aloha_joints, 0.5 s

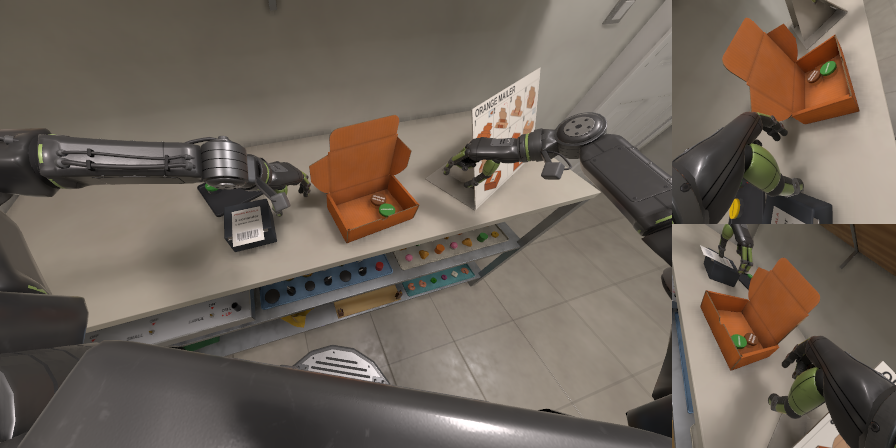R joints 72 50 -67 69 119 -63 -60, 587 -246 1007, 12 23 -97, 39 89 26, 29, tips 15 16 124, 15 77 125, 6 43 74, -10 41 66, -22 39 59. L joints 105 58 -114 126 54 -51 50, 458 175 988, 11 8 -99, -85 52 -5, 70, tips 15 -4 125, 24 -89 125, 6 -89 125, -10 -41 66, -21 -39 59. Torso joints 451. Base. Head 8 54. Camera 96 10 1411, 59 8 -81, 14 -99 0
[1.829, 1.010, -1.988, 2.194, 0.944, -0.884, 0.866, 0.73, 0.015, -0.004, 0.125, 0.024, -0.089, 0.125, 0.006, -0.089, 0.125, -0.010, -0.041, 0.066, -0.021, -0.039, 0.059, 1.265, 0.877, -1.169, 1.206, 2.070, -1.093, -1.043, 0.30, 0.015, 0.016, 0.124, 0.015, 0.077, 0.125, 0.006, 0.043, 0.074, -0.010, 0.041, 0.066, -0.022, 0.039, 0.059, 0.451, 0.000, 0.000, 0.000, 0.141, 0.935]

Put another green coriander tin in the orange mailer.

[1.840, 0.981, -2.032, 1.959, 0.840, -0.948, 0.806, 0.74, 0.015, -0.004, 0.125, 0.024, -0.089, 0.125, 0.006, -0.089, 0.125, -0.010, -0.041, 0.065, -0.021, -0.040, 0.059, 1.265, 0.878, -1.169, 1.207, 2.070, -1.093, -1.042, 0.31, 0.015, 0.016, 0.124, 0.015, 0.077, 0.125, 0.006, 0.043, 0.074, -0.010, 0.041, 0.066, -0.022, 0.040, 0.059, 0.451, 0.000, 0.000, 0.000, 0.140, 0.935]
